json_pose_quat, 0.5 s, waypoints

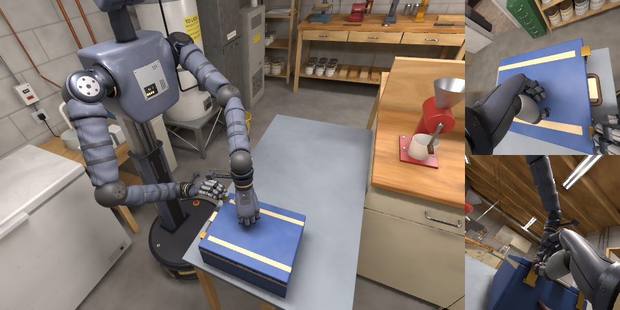R 440 -87 138, 96 10 -26, 26 3 96, 30, tips 15 24 124, 21 69 125, 4 70 125, -12 70 122, -28 72 109. L 557 -129 140, -19 26 -95, -58 74 33, 22, tips 15 -29 124, 21 -65 125, 4 -66 125, -13 -65 122, -28 -67 109. Base. Camera 856 -552 854, -46 62 -64, 84 53 -9
{"right": {"position": [0.440, -0.087, 0.138], "rotation": [0.406, 0.532, 0.591, 0.450], "gripper": 0.030, "thumb": [0.015, 0.024, 0.124], "index": [0.021, 0.069, 0.125], "middle": [0.004, 0.070, 0.125], "ring": [-0.012, 0.070, 0.122], "little": [-0.028, 0.072, 0.109]}, "left": {"position": [0.557, -0.129, 0.140], "rotation": [0.050, 0.321, -0.932, -0.158], "gripper": 0.022, "thumb": [0.015, -0.029, 0.124], "index": [0.021, -0.065, 0.125], "middle": [0.004, -0.066, 0.125], "ring": [-0.013, -0.065, 0.122], "little": [-0.028, -0.067, 0.109]}, "base": [0.000, 0.000, 0.000]}

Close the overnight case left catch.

{"right": {"position": [0.446, -0.087, 0.141], "rotation": [0.406, 0.534, 0.592, 0.448], "gripper": 0.033, "thumb": [0.015, 0.021, 0.125], "index": [0.021, 0.070, 0.125], "middle": [0.004, 0.069, 0.125], "little": [-0.028, 0.073, 0.109]}, "left": {"position": [0.552, -0.126, 0.121], "rotation": [0.058, 0.318, -0.930, -0.173], "gripper": 0.034, "index": [0.024, -0.088, 0.127], "middle": [0.004, -0.067, 0.127], "little": [-0.027, -0.068, 0.109]}}
